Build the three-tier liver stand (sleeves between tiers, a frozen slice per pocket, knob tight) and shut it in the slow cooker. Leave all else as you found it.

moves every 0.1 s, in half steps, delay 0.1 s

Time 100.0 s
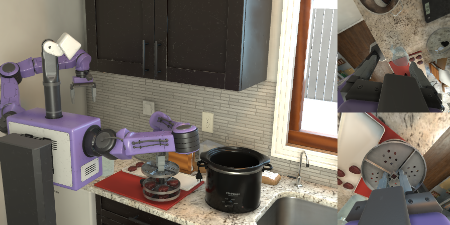C516 R490685668500600500518500402030e512621587 L391629749500600500592500538094e314588718

R504522498500500500500
R500518498
R500512498
R500506498
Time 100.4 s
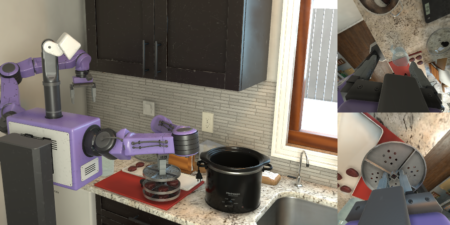C516 R490688667500600500518500402030e512623587 L391629749500600500592500538094e314588718

hold
hold
hold
hold
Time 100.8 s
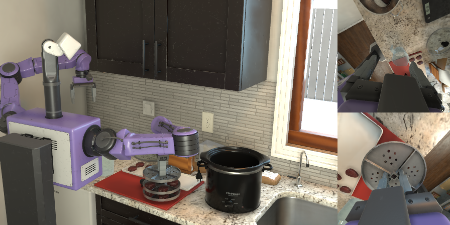C516 R490689667500600500518500402030e512623587 L391629749500600500592500538094e314588718

R500500502
R500512502
R500524502
R500532500
R498530500
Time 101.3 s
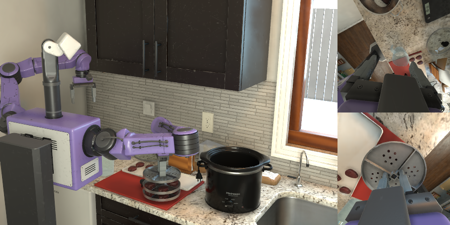C516 R490691667500600500518500402030e512623588 L391629749500600500592500538094e314588718

R498522500
R500512500500500500500
hold
hold
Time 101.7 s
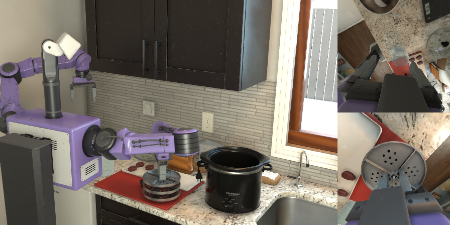C516 R490695667500600500518500402030e512623588 L391629749500600500592500538094e314588718

R500500500500500500510
hold
hold
hold
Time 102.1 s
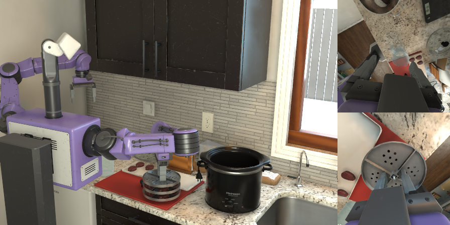C516 R490695667500600500518500402040e512623588 L391629749500600500592500538094e314588718

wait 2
R500486502
R498468504500498500508
R495440520500492500500
R492422540500486500500e500450538
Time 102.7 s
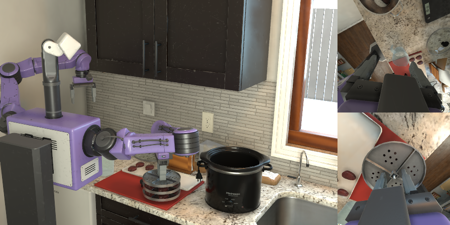C516 R490692668500600500518500402048e512621589 L391629749500600500592500538094e314588718

R486438575500474500500e498424584
R478468607500464500500e494420624
R473508628500458500500e490434649
R469534638500456500500e484462659
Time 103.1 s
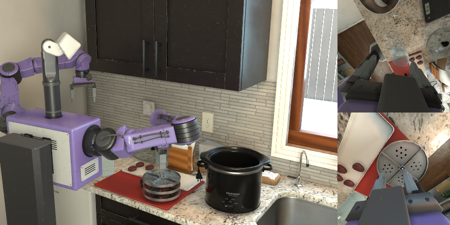C516 R488683679501600500532499405048e512609604 L391629749500600500592500538094e314588718

R467548638500454502500e480490655
R467554638502454502500
R467556636502454502500
R467558636502454502500
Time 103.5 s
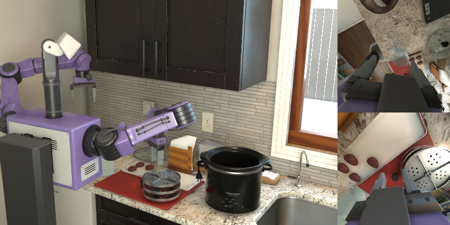C516 R483690701500600499554499416048e507608629 L391629749500600500592500538094e314588718

R469558636502454500500e453548629
R469558636502454500500e446560621
R471556632504456500500
R474552621504458500500
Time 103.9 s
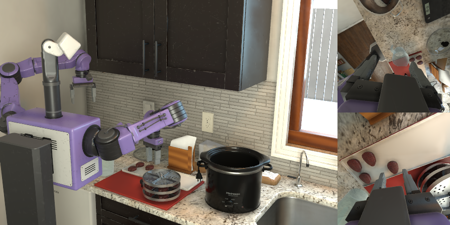C516 R478699722500600498573499432048e499616650 L391629749500600500592500538094e314588718

R479542597502466500500
R486530571502476500500
R492518540502486500500
hold
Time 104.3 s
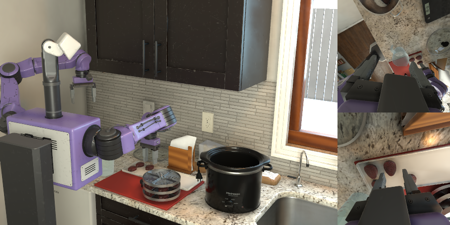C516 R474705737500600499584500446048e490624661 L391629749500600500592500538094e314588718

hold
hold
hold
hold
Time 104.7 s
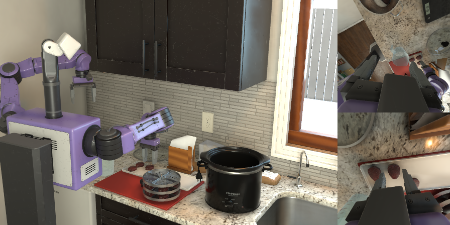C516 R474706739500600500585500448048e490624661 L391629749500600500592500538094e314588718

R502514500
R504526500
R506538498
R504538498e500524502
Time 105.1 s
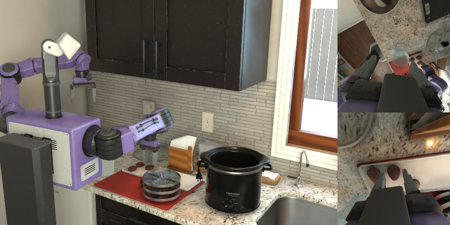C516 R475709739500600500585500447048e490626661 L391629749500600500592500538094e314588718

R502528500
R500516500
R500506500
R500502500502500498486
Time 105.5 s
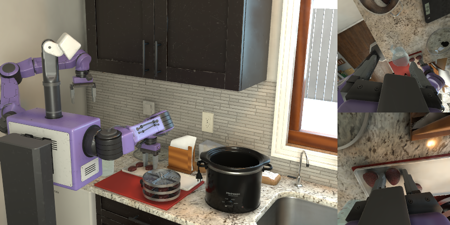C516 R475713739500600500585500448048e490628662 L391629749500600500592500538094e314588718

hold
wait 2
R500500500500500500496
hold
hold
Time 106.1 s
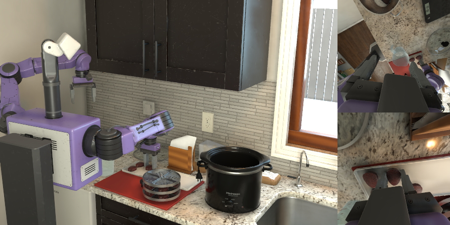C516 R475713739501600500585500447038e490628662 L391629749500600500592500538094e314588718

R500486498
R502468494
R509438478500506500500
R520416457500516500500e540444452
R532414424500526502500
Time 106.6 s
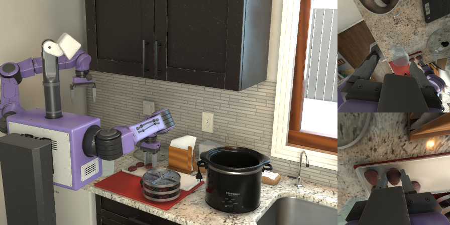C516 R476707737501600501584500446038e493622658 L391629749500600500592500538094e314588718

R543426396498536502500
R552444375498542502500
R555454365498546502500e564454375
R557460363498548502500e557466367
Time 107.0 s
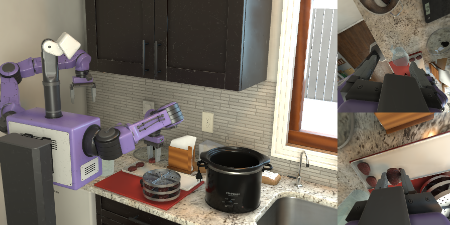C516 R481696724501600501575500434038e501615647 L391629749500600500592500538094e314587718

R555462363498548500500e549478361
R557464361498548500500e541488356
R555464361498548500500e532502350
R555464361498548502500e524516345
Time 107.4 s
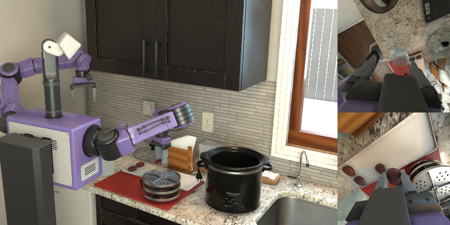C516 R492689700500600501553501415038e511610619 L391629749500600500592500538094e314588718

R555466363498548502500e514536343
R553474367498546502500e504554348
R548488377496544500500e497574362
R533508410496532500500
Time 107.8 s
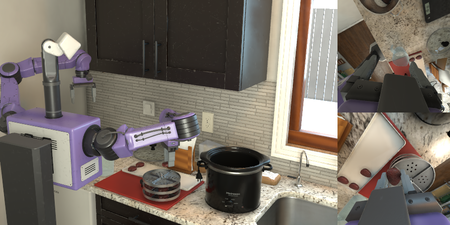C516 R501684679500600501529501404038e513617594 L391629749500600500592500538094e314588718

R519524445
R509526476498508500500
hold
R500508498500502500500
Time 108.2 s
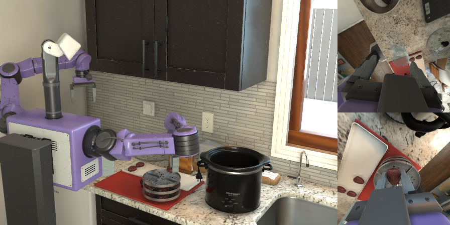C516 R504687670500600500519500402038e512624587 L391629749500600500592500538094e314588718

hold
R500500498
hold
R500506500
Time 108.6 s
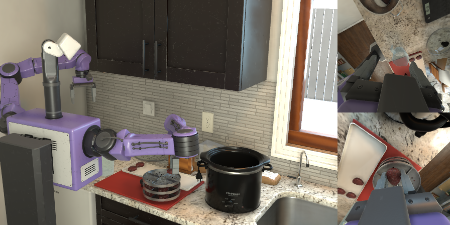C516 R504688670500600500518500402038e512624587 L391629749500600500592500538094e314588718

R500516500
R500526500
R500532498
R500530500500500498510
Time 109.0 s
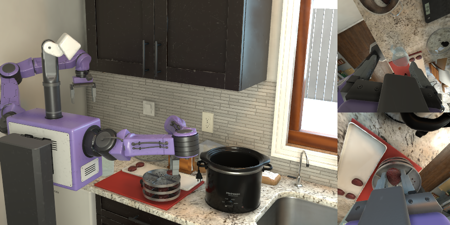C516 R504690670500600500518500402038e512624587 L391629749500600500592500538094e314588718

R500520498500500498507
hold
hold
hold
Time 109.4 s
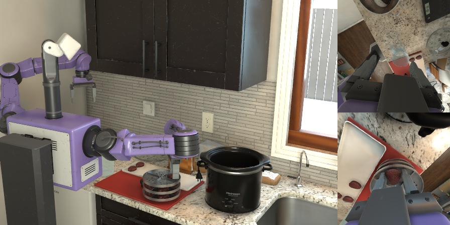C516 R504693670500600500518500402045e512624587 L391629749500600500592500538094e314588718

hold
R500486500
R498470504500498500506
R485454519500494500500
R468450540500486500500
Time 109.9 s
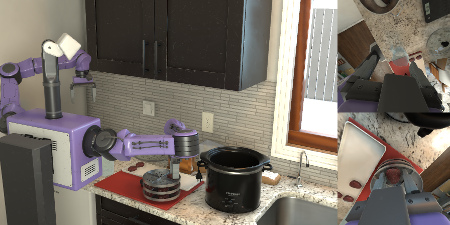C516 R504691670500600500519500402051e512623588 L391629749500600500592500538094e314588718

R447466567500476500500e504434582
R429488592500466500496e502428614
R417508606500460502500e495434636
R410518615500458502500e486448647
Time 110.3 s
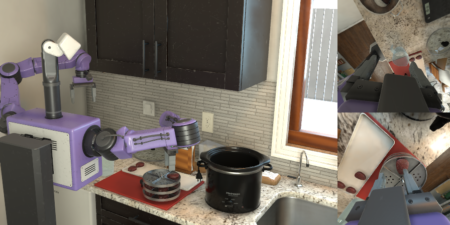C516 R496686680501600500531499405047e512612603 L391629749500600500592500538094e314588718

R408522615502458502500e477464645
R406522615502458502500e469482646
R404522615502456502500e461492642
R404522615502456502500e453504639
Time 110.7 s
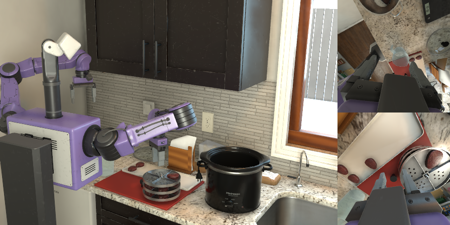C516 R482689698500600499552499415047e508607626 L391629749500600500592500538094e314588718

R404524617502456502500e447514631
R406524617502458502500e440522625
R408524615502458502500e434532620
R410526613502458500500e428538612
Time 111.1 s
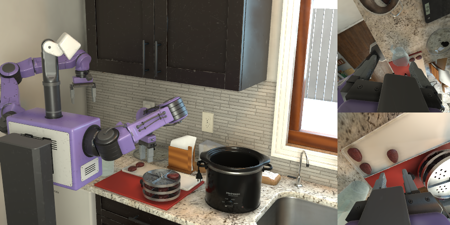C516 R467692716500600499571499429047e499610647 L391629749500600500592500538094e314587718

R419542600502462500500e429550600
R432560584502468500500
R455564556
R476558531502488502500
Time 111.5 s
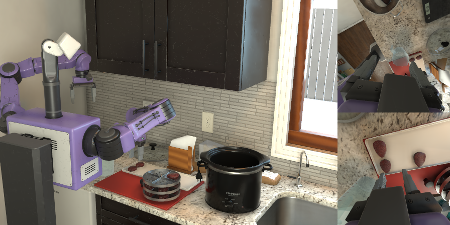C516 R455699731500600499583499445047e488618661 L391629749500600500592500538094e314588718

R491538514
R498520504
hold
hold
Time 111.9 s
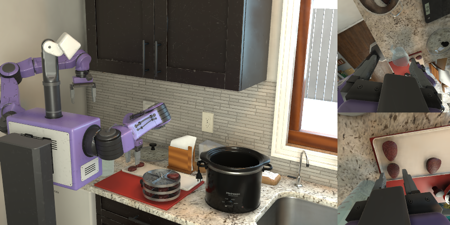C516 R453705734499600500585500448047e486620663 L391629749500600500592500538094e314588718

hold
R500506500
R502514500
R502528500502500498500
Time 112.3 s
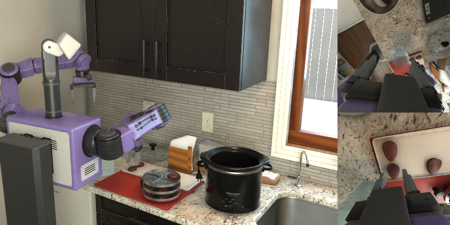C516 R453706734499600500585501448047e486621663 L391629749500600500592500538094e314588718

R502536500
R500536500e498524506
R500530500
hold
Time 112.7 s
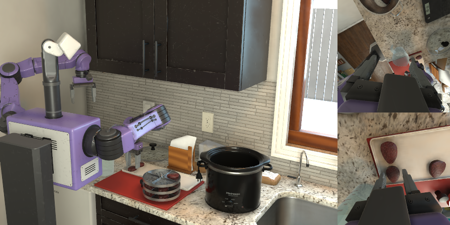C516 R453710734500600500585500448047e486623664 L391629749500600500592500538094e314588718

hold
hold
R500500500500500500488
hold
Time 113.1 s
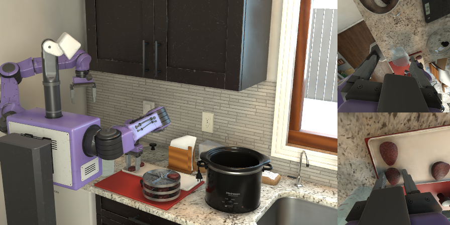C516 R453713734500600501585500448047e486625664 L391629749500600500592500538094e314588718

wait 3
R500500500500500500495
hold
hold
R500486498
R502468494500498500500
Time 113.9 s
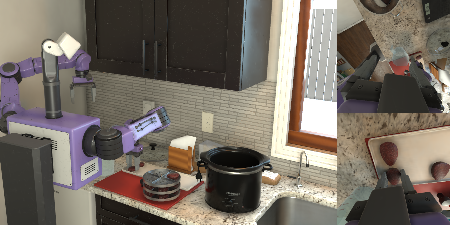C516 R453713734500600500585500448038e486624664 L391629749500600500592500538094e314588718

R511438481500492500500
R524418461500484500500
R543416434500474500500e561450431
R559428407498462500500e575458408
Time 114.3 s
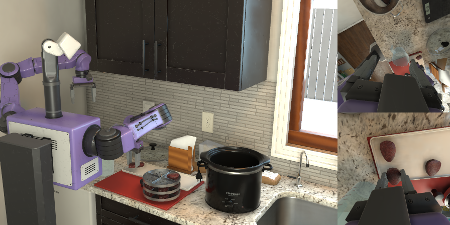C516 R455703731500600501588500452038e491617658 L391629749500600500592500538094e314588718

R570444388498456500500e583474392
R576454380498452500500e580482380
R578460378498450500500e575492368
R578462376498448498500e565502364
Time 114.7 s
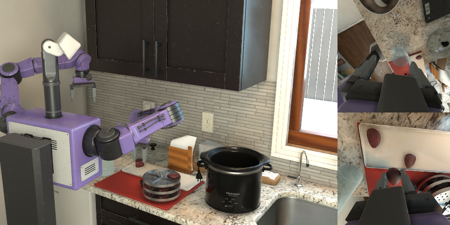C516 R466694714500600501596500473038e504613640 L391629749500600500592500538094e314588718

R578462376496448498500e557510357
R578464376496448498500
R576464380496450500500
R570470386498454500500
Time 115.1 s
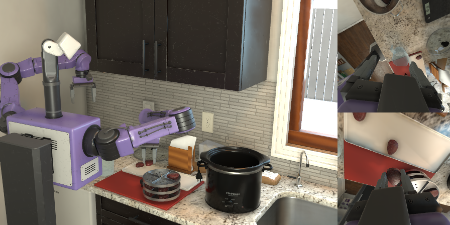C516 R478688695500600501600500501038e513615617 L391629749500600500592500538094e314588718

R554488413498464500500
R535506442498476500500
R518512469
hold
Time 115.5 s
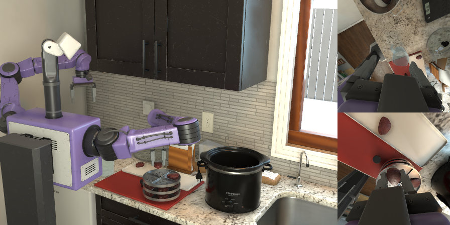C516 R487686682500600501598500520038e514619603 L391629749500600500592500538094e314588718

hold
hold
hold
R500514500
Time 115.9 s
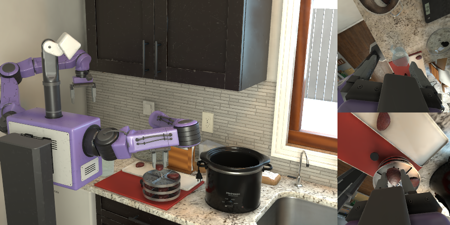C516 R487687681500600500598500521038e514620603 L391629749500600500592500538094e314588718

R502526500
R502536500
R502536500500500500510
R500526500500500500507
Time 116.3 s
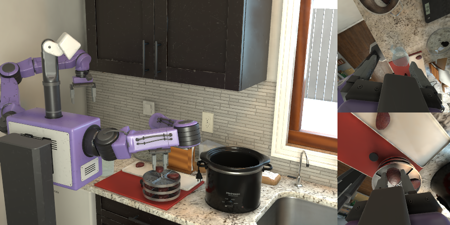C516 R488691681500600500598500521038e514621603 L391629749500600500592500538094e314588718

hold
R500506500
hold
hold
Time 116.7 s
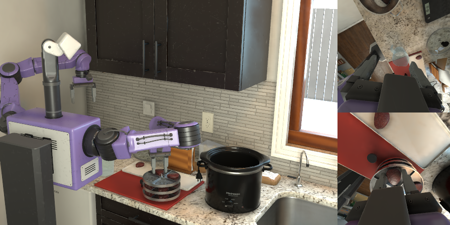C516 R488693681500600500598500521045e514621604 L391629749500600500592500538094e314588718

hold
R500484502
R496470508502504500507e498494504
R486460537502512500500e496482538
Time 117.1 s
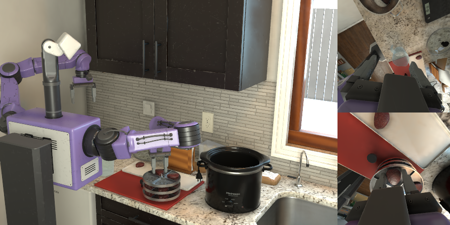C516 R488692681500600500598500521048e514621604 L391629749500600500592500538094e314588718

R472466570500524500500e494470574
R459488604500534500500e484464619
R450514625500540500496e473470642
R447532637500544500500e464482648
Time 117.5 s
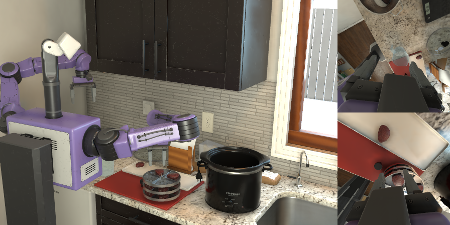C516 R483689694500600500600500506048e512616619 L391629749500600500592500538094e314588718

R445542639502546500500e452496651
R445544639502546500500e441506645
R445546637504546500500e433518638
R445544639504546500500
